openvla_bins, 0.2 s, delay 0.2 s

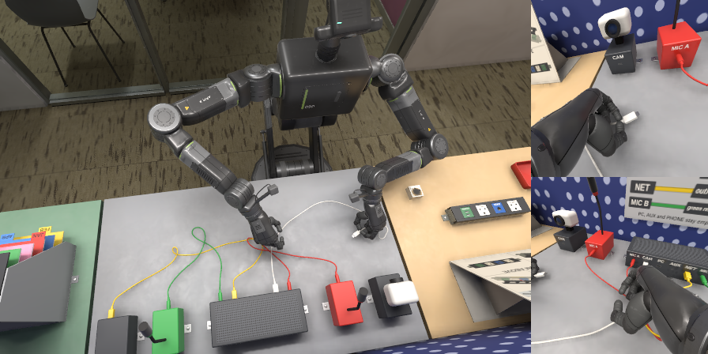R 55 194 973, 53 30 79, 16 88 -45, 4, tips 17 33 106, 18 61 108, 6 43 74, -10 40 66, -21 39 60. L 341 198 1048, -29 60 75, -59 -73 35, 0, tips 17 -36 106, 19 -52 108, 6 -45 63, -10 -42 56, -22 -42 51. Base. Camera 1851, 2 -44 -90

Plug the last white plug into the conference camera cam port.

128 128 128 128 128 128 11 128 128 128 128 128 128 128 128 128 128 128 128 128 128 128 130 127 119 131 118 107 0 128 128 128 128 128 128 128 128 128 128 128 128 128 128 128 128 128 128
